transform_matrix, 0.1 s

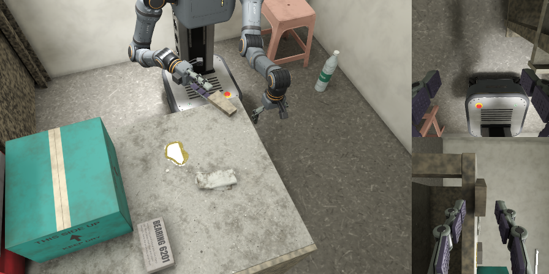R 537 -150 789, 91 42 0, 0 0 100, 43. L 596 96 598, 0 0 -100, 0 -100 0, 106. Camera 1212 -388 1590, -52 18 -84, 32 95 1
right matrix: -0.423 -0.003 0.906 0.537 0.906 -0.003 0.423 -0.150 0.002 1.000 0.004 0.789; gripper: 0.043
left matrix: 1.000 0.000 -0.002 0.596 0.000 -1.000 0.002 0.096 -0.002 -0.002 -1.000 0.598; gripper: 0.106

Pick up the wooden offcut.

right matrix: -0.415 -0.002 0.910 0.548 0.910 -0.004 0.415 -0.145 0.003 1.000 0.003 0.789; gripper: 0.034
left matrix: 1.000 0.000 -0.001 0.596 0.000 -1.000 0.001 0.097 -0.001 -0.001 -1.000 0.598
